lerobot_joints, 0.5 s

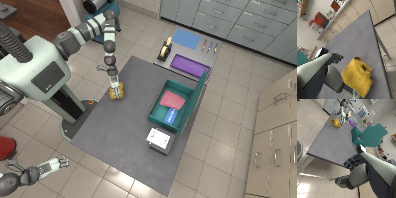R joints 154 72 32 112 52 -34 -108, 422 -299 155, 0 1 -100, 42 91 1, 40, tips 13 13 104, 17 66 105, 3 65 105, -10 66 102. L joints 105 80 72 143 50 12 -76, 355 199 57, 0 0 -100, -71 70 0, 81, tips 13 26 94, 18 -103 95, 3 -105 95, -10 -106 92. Torso joints 714. Base. Camera 758 -142 929, -18 41 -89, 86 50 5
{"right_j1.pos": 154.5, "right_j2.pos": 72.0, "right_j3.pos": 32.4, "right_j4.pos": 111.6, "right_j5.pos": 51.9, "right_j6.pos": -34.3, "right_j7.pos": -107.8, "right_grip.pos": 49, "right_thumb_x.pos": 12.8, "right_thumb_y.pos": 13.0, "right_thumb_z.pos": 104.3, "right_index_x.pos": 17.5, "right_index_y.pos": 65.7, "right_index_z.pos": 104.9, "right_middle_x.pos": 3.4, "right_middle_y.pos": 65.2, "right_middle_z.pos": 104.9, "right_ring_x.pos": -10.5, "right_ring_y.pos": 66.3, "right_ring_z.pos": 101.7, "left_j1.pos": 104.7, "left_j2.pos": 80.2, "left_j3.pos": 72.2, "left_j4.pos": 143.3, "left_j5.pos": 50.0, "left_j6.pos": 11.7, "left_j7.pos": -76.2, "left_grip.pos": 100, "left_thumb_x.pos": 12.6, "left_thumb_y.pos": 25.7, "left_thumb_z.pos": 93.8, "left_index_x.pos": 17.6, "left_index_y.pos": -102.6, "left_index_z.pos": 95.0, "left_middle_x.pos": 3.1, "left_middle_y.pos": -105.3, "left_middle_z.pos": 94.9, "left_ring_x.pos": -10.1, "left_ring_y.pos": -105.5, "left_ring_z.pos": 92.3, "t1.pos": 714.0, "forward.pos": 0.0, "left.pos": 0.0, "turn_left.pos": 0.0}

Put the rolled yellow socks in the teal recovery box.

{"right_j1.pos": 154.5, "right_j2.pos": 72.0, "right_j3.pos": 32.4, "right_j4.pos": 111.6, "right_j5.pos": 51.9, "right_j6.pos": -34.3, "right_j7.pos": -107.8, "right_grip.pos": 50, "right_thumb_x.pos": 12.9, "right_thumb_y.pos": 12.8, "right_thumb_z.pos": 104.3, "right_index_x.pos": 17.4, "right_index_y.pos": 65.8, "right_index_z.pos": 104.8, "right_middle_x.pos": 3.5, "right_middle_y.pos": 65.3, "right_middle_z.pos": 104.9, "right_ring_x.pos": -10.4, "right_ring_y.pos": 66.5, "right_ring_z.pos": 101.7, "left_j1.pos": 97.9, "left_j2.pos": 79.2, "left_j3.pos": 66.8, "left_j4.pos": 140.3, "left_j5.pos": 41.1, "left_j6.pos": 18.0, "left_j7.pos": -84.4, "left_grip.pos": 100, "left_thumb_x.pos": 12.7, "left_thumb_y.pos": 26.2, "left_thumb_z.pos": 94.0, "left_index_x.pos": 17.5, "left_index_y.pos": -104.4, "left_index_z.pos": 94.2, "left_middle_x.pos": 3.1, "left_middle_y.pos": -104.3, "left_middle_z.pos": 95.2, "left_ring_x.pos": -10.2, "left_ring_y.pos": -105.5, "left_ring_z.pos": 92.3, "t1.pos": 714.0, "forward.pos": 0.0, "left.pos": 0.0, "turn_left.pos": 0.0}
